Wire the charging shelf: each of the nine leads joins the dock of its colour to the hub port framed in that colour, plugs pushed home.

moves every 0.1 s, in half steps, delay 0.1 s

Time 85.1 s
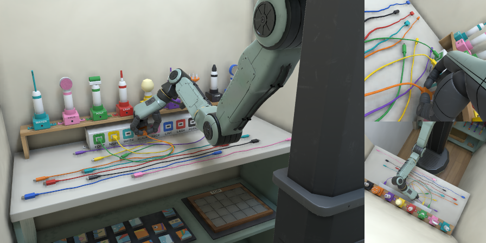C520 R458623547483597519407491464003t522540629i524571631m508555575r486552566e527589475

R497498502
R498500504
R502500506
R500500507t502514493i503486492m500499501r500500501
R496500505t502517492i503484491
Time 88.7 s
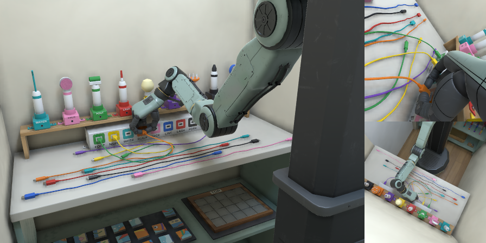C520 R457622550483596521412494454003t524541629i524571632m508554576r486552567e525584480

hold
Rt502526485
hold
hold
R497502510t500514494i502486493
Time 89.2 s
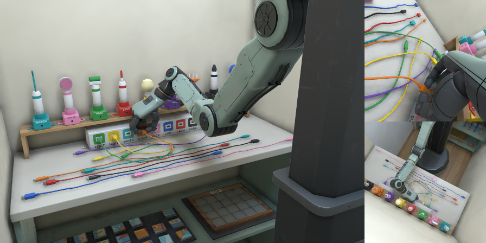C520 R457622550483596521412494453003t524541629i524571632m508554576r486552567e524584480

R501502504t499500500i500499500
R501502502t500499500i500501500
Rt500499500
Rt500499500i500501500
Rt500499500i500501500
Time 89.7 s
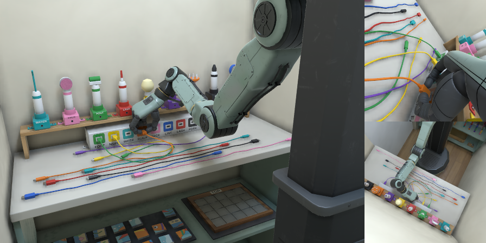C520 R457623550483596521411494454005t524539629i524573632m508554576r486552567e525584480

Rt500495500i500505499m500500501r500500501
Rt499494500i500506499m500501505r500498505
Rt498497500i499504499m500498510r500499506
R500500500t498500500i499500500m500499508r500499506
R500496497i500499500m500498510r501499506
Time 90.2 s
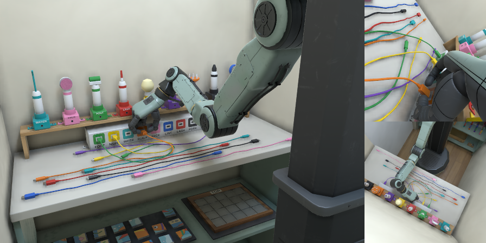C520 R457622551483596521411494454012t523534629i523579631m508553583r486550572e525584480

R502494493m500500510r501499505
R504494492m500501507r500499505
R502496493t500501500m500501500r500499503
Rm500500498
R500500500m500500497
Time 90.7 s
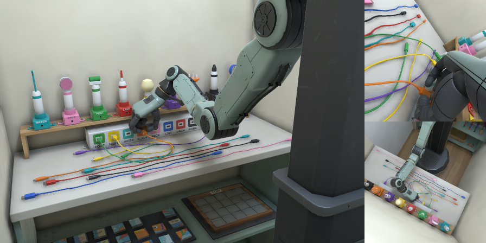C520 R457621549483596521411494454011t522535629i523578631m508553592r487549580e525585479

hold
hold
R502502493499502496500
R505506486500504493500
R505508484500506493500
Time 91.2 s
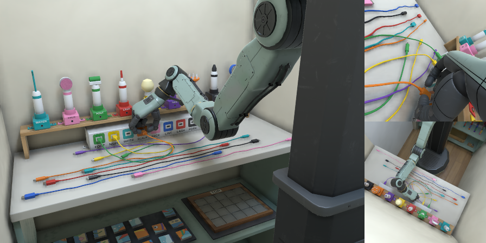C520 R458622549484597521411495454010t522536629i523578631m508553590r487548580e525585478

R503508485498506491500
R503506490
hold
hold
Rt500501500i500498500
Rt500504500i501494500
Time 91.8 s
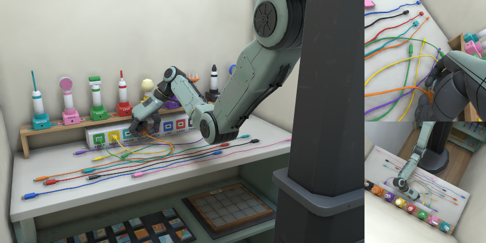C520 R459623546490597521409500458010t522536629i523578631m508553590r487548580e525587476

hold
Ri501494500
Rt500502500i500494500
Ri500494500
Rt500502500i501494500
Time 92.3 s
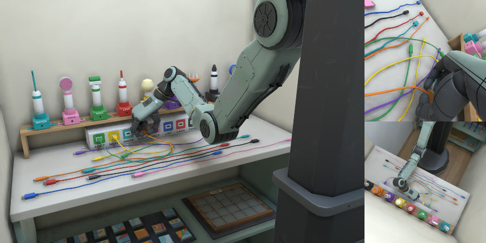C520 R459623546490597520409500458003t522539629i525571631m508553590r487548580e525587476

Rt500504499i501495499
Rt500505499
Rt500504498i500496498
Rt501510495i502490494m500500496r500500497
Rt501512494i502488493r500500496
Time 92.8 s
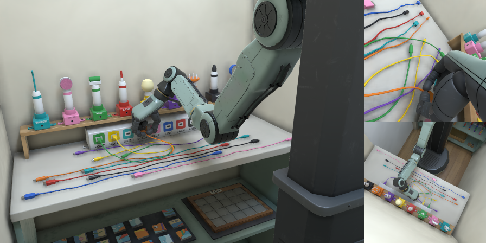C520 R459623546490597520409500458000t523543629i525564631m508553590r487548580e525587476

Rm500500496
R498500504m500500496r500500497
R495500509t500509496i497493496m500500496r500500497
R493500513t500506497i496496498m500500496r500500497
R491500517t499504498i497497499m500500499r500501498
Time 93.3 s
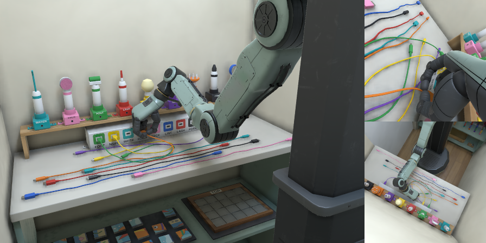C520 R459623546490597520409500458000t523544629i529561630m508553583r487548574e525587476

R489498521m500500501r500501500
R489498521m500500503r500500502
R492500519m500500503
Rr500500502
R495498519m500500502
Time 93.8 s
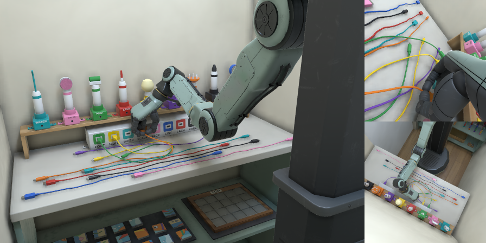C520 R458623546490598520410500457000t524543628i525562631m508553583r487549574e524586477

hold
hold
R499498511t498504499i500497498r500500501
R502498503i500500499m500500502r500499502
Rt498499500i499507500m500500503r500499504
Rt499494500i499511500
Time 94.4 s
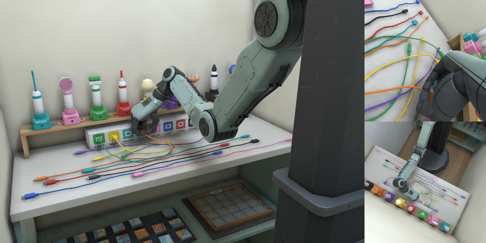C520 R458623546490597521409500458000t524544628i525563631m508553586r487549576e524587477

Rt498490501i498515500m500500502
R500500503t498489501i498513500
Rt499494501
R500500500t500499500i500501500
R498492504t500502499i500497500
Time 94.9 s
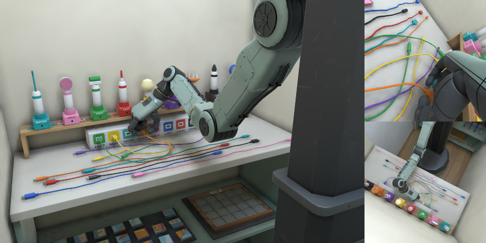C520 R458623547490597521409500458014t522533629i523581630m508552589r487548579e524586477

R496488508
R496490508t500501500
R498496507i500499500
R498498504
hold
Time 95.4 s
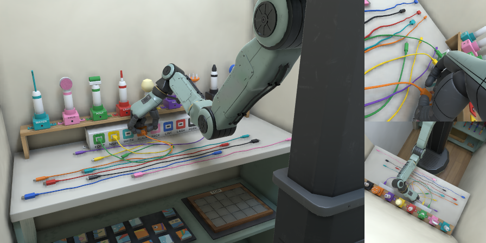C520 R457621549490597520409500458011t522535629i523578630m508552589r487548579e524585479

hold
hold
R502484496
R503466488499504498500
R494458469496512495500
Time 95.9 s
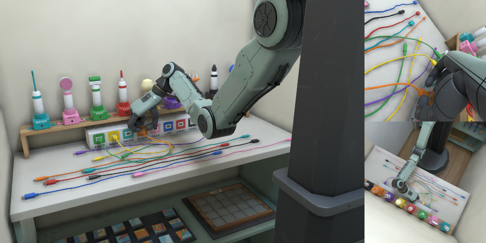C520 R457619548490597521409500458011t522535629i523577630m508552589r487548579e523585479

R481458452493524490500
R464472440487538487500
R454490434485548487500
R454502434486554488500
R457506437487556493500
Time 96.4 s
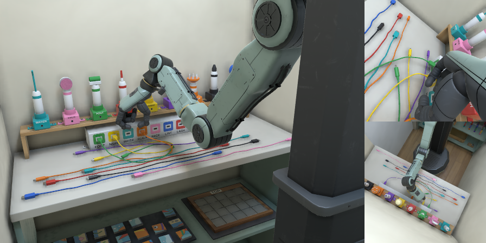C520 R451612535504599513401506484011t522535629i523577630m508552589r487548579e519589471

R459510440488556497500
R459514443489556499500
R459516443491556502500
R461516442494556505500
R462518441493556508500
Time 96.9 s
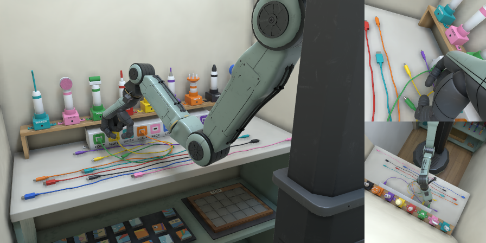C520 R439615516510599496410510542011t522535629i523577630m508552589r487548579e515595457

R463520442495556509500
R465520444495556514500
R466520443498552517500
R473518448498544517500
R477516457499536516500
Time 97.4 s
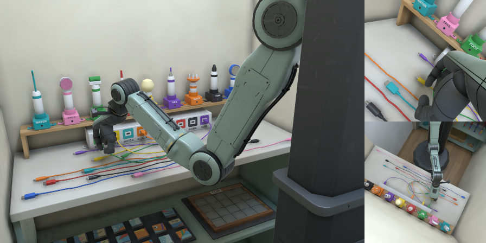C520 R428620500494599490442504581011t522535629i523577630m508552589r487548579e517601442

R483512468500526513500
R487508477499518508500
R494504489499508506500
R500502497500502503500
hold
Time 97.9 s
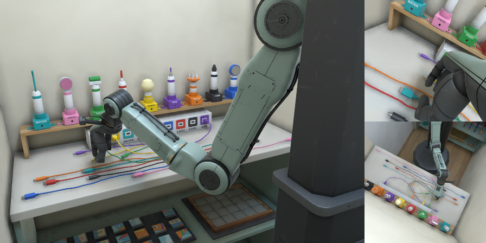C520 R424623493483598492458500591011t522535629i523577630m508552589r487548579e520603435

hold
R481514492
R465528484
R472532486
R488528494
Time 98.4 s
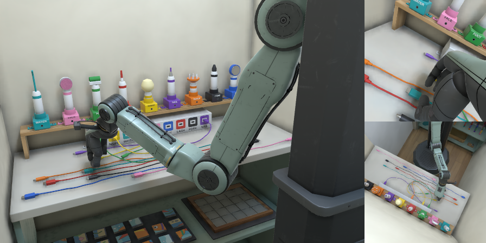C520 R421626491483598492458500591011t522535629i523577630m508552589r487548579e518603434

R498520497
R502514499
R500510500
R498506501
R498502507
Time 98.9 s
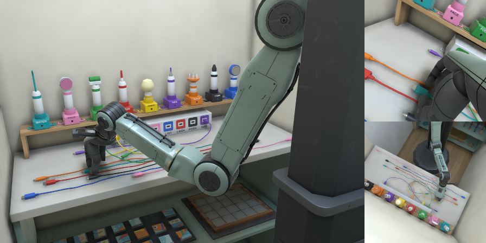C520 R419631490483598492458500591011t522535629i523577630m508552589r487548579e519603434

R497500512
R494498515
R494500512
R498506504499500498500
R502512496
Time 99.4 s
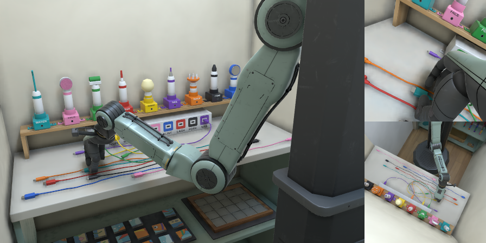C520 R418632493483598492458500591011t522535629i523577630m508552589r487548579e517602435

R502512496
R502512499
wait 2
Rt500501500i500499500
Rt500504500i500495500
hold
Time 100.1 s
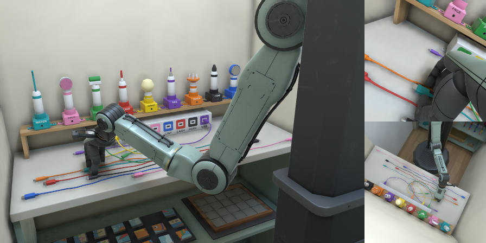C520 R418633493483598492458500591010t522535628i523577630m508552589r487548579e518603435

hold
Rt500498501i501496501
Ri501495500
hold
Ri500495500
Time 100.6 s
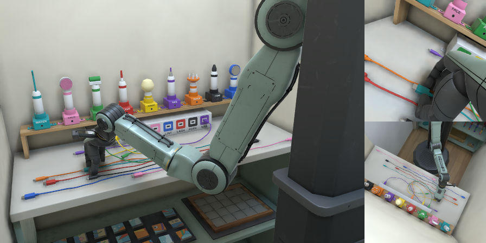C520 R418633493483598492458500591006t522537628i524572631m508552589r487548579e518603435

Ri500495500
Ri500495500
Ri500499499
Rt501510496i502490494m500500499r500500499
Rt502520491i504482489m500500496r500500496
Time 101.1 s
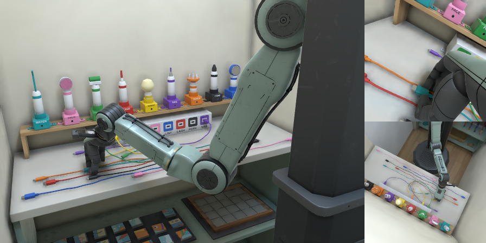C520 R418633493483598492458500591006t522536629i524570631m508552589r487548579e518603435

Rt503526487i505476484
Rt503525487m500500496r500500496
R502500499t503525487i505476484m500500496r500500497
R502490499m500500496r500500497
R500480500t503524487i505476485m500500496r500501497
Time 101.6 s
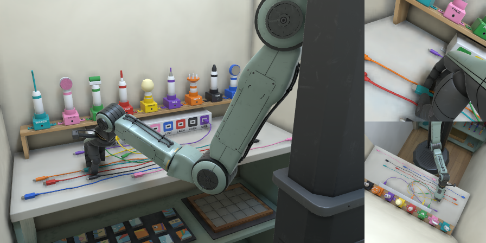C520 R418633493483598492458500591003t523538628i525569631m508553584r487548574e518603435

R499472498t502520490i504479488m500500496r500501497
R500464497t501517492i503483490m500500496r500501497
R502456496t501513494i503486492m500500497r500501497
R502452496t501514494m500501497r500501497
R502458496r500501498
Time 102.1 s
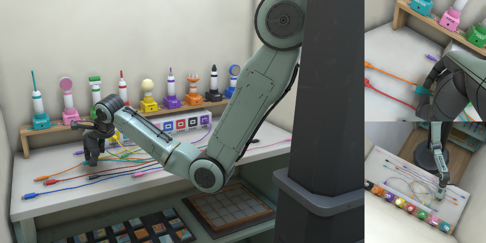C520 R418625492483598492458500591003t522538629i525569632m508553577r487550569e516602436

R500476497m500501499r500502499
hold
R500498500
hold
hold
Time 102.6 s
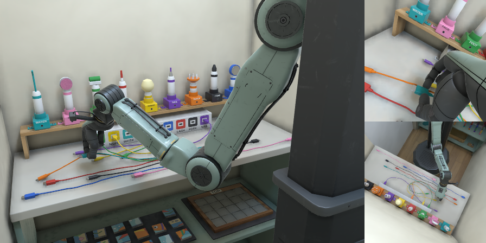C520 R418619492483598492458501591004t522538629i525569632m508554576r487552567e514601436

hold
hold
R489504511502496499500
R475508527502492499500
R462516542500488497500
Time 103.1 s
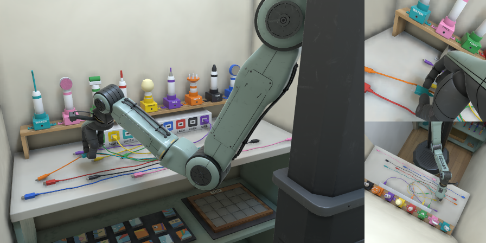C520 R418619493484598492456500590004t522538629i525569632m508554576r487552567e513600437

R458524550502486496500t502516493i502483490
R466538538502488499500t502519491i503481488
R481550522503494500500t503521489i503478486
R493546508t503524488i503476484
R500536500t503524487i505476483
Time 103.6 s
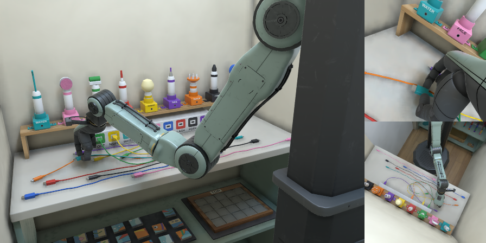C520 R409627502487599491448501585004t522538629i525569632m508554576r487552567e507596443

R500520500t502518491i503483488m500499503r500499503
R500506500t501505498i501499495m500499507r500497507
Rt500495500i499510498m499499512r500499508
Rt500494500i497511498m499500511r500499507
Rt500492501i497510500r500499506
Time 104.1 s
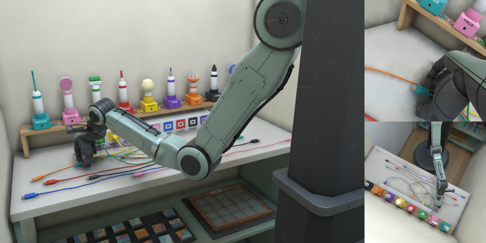C520 R408633503487599492448500585005t522538628i526573630m508552583r487550574e508597442

Rt500497500i498504500
Ri499500500
hold
hold
hold
R500484500t500503500i500497500
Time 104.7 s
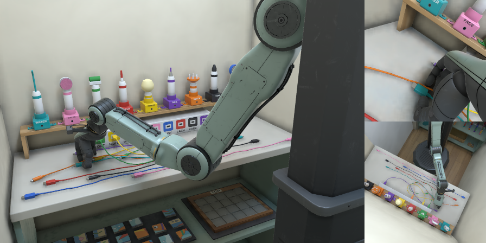C520 R408633503487599492448500585015t522532629i523581630m507553590r487549580e508597442

R501468502t500503499i500497499m500500499
R510458510498494501500t501510496i502491496m500500497r500500497
R521460517497488502500t500501500i500498500m501500500r500499500
R523470520497484502500t500503499i500495499m501500500r500500499
R518484517498486504500t499495502i499503502m500500502r500500502
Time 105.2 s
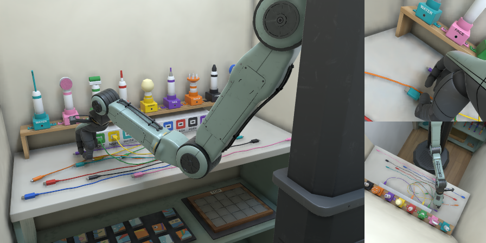C520 R410626504486599491445500583006t523539626i524575628m508553588r487549578e509596444

R510494510498492504500t500498501
Rr500500501
Ri500501501
hold
R498502497500502500500
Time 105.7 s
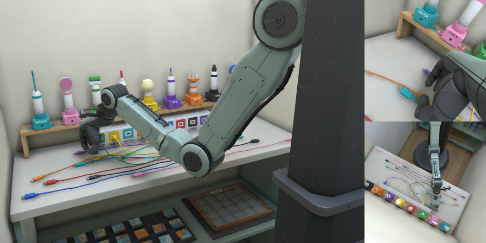C520 R413623507485598488438500579010t523536628i523577630m508553590r487548580e511597446

R485514484502516499500
R472526471502528499500
R475530474500526500500
R487528487500516500500
R498522497
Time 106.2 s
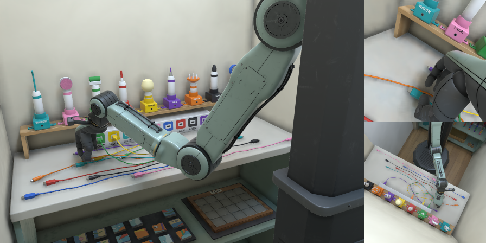C520 R409627502484598491451500587010t523536628i524577631m508553590r487548580e508597442

R500514500500502500500
R500508500
R500506497
R505504491
R511502481
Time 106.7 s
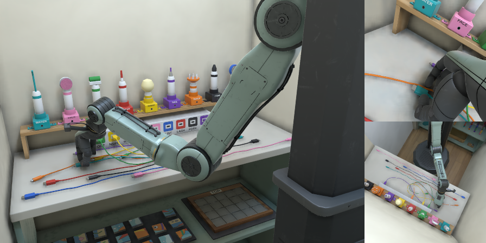C520 R408631502483598491454500589010t523536628i524577631m508553590r487548580e508597441

R511500479
R509500483
R504506492
R498512501
R498512504
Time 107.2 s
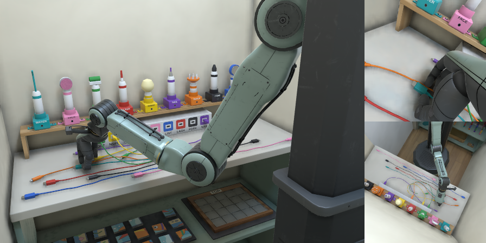C520 R411632498483598492454500589010t523536628i524577631m508553590r487548580e511599439

R501510502
R502508499
hold
Rt499499501
Rt499501501i499499500
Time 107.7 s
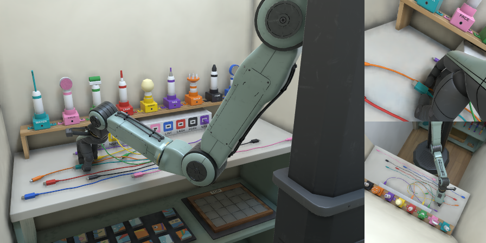C520 R410634498483598492454500589009t523536628i524577630m508553590r487548580e511599439

Rt499504501i500496501
hold
Ri501495500
Rt500497500i501495500
Ri500495500
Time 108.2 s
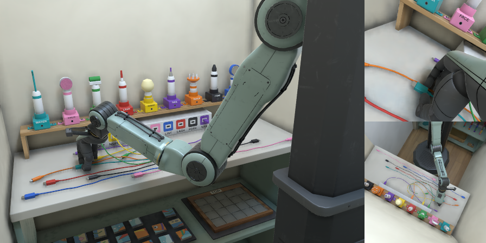C520 R410633498483598492454500589005t522539629i524574631m508553590r487548580e511599439

Ri500495500
Ri500495500
Ri501495500
Ri501494500
hold
